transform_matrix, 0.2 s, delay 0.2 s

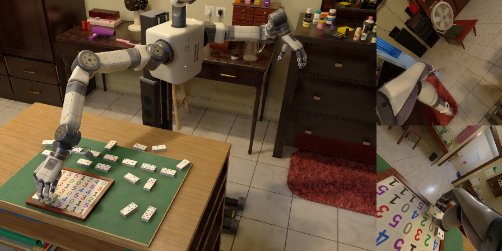R 183 -930 880, -15 -24 -96, 36 -92 17, 24, tips 15 24 124, 24 64 125, 6 63 126, -10 43 56, -22 41 51. L 569 214 1110, 0 0 -100, -100 0 0, 96, tips 15 12 123, 21 -106 124, 4 -106 125, -13 -107 122, -28 -104 102. Base. Camera 1151 -1399 1814, -50 67 -55, 80 60 2
right matrix: 0.922 0.358 -0.149 0.183 0.317 -0.917 -0.240 -0.930 -0.223 0.174 -0.959 0.880; gripper: 0.024; thumb: 0.015 0.024 0.124; index: 0.024 0.064 0.125; middle: 0.006 0.063 0.126; ring: -0.010 0.043 0.056; little: -0.022 0.041 0.051
left matrix: 0.000 -1.000 0.000 0.569 -1.000 0.000 0.000 0.214 0.000 0.000 -1.000 1.110; gripper: 0.096; thumb: 0.015 0.012 0.123; index: 0.021 -0.106 0.124; middle: 0.004 -0.106 0.125; ring: -0.013 -0.107 0.122; little: -0.028 -0.104 0.102
base: 0.000 0.000 0.000

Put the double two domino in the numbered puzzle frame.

right matrix: 0.923 0.357 -0.145 0.181 0.316 -0.916 -0.246 -0.934 -0.220 0.181 -0.958 0.863; gripper: 0.010; thumb: 0.016 0.037 0.121; index: 0.023 0.059 0.124; middle: 0.006 0.055 0.123; ring: -0.010 0.044 0.056; little: -0.021 0.040 0.052
